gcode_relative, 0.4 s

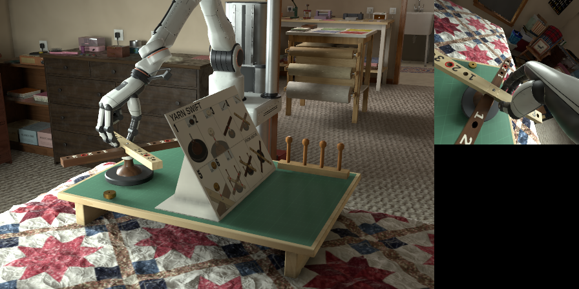R 756 -37 884, 3 1 -100, 84 -54 2, 26, tips 21 42 176, 34 89 178, 9 90 178, -15 61 79, -31 60 73. Base. Camera 1986 886 1348, -86 -41 -30, -43 90 0

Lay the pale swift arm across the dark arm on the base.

G91 G1 X-0.5 Y-0.1 Z-6.9 A0.0 B0.0 C0.0 S10.8
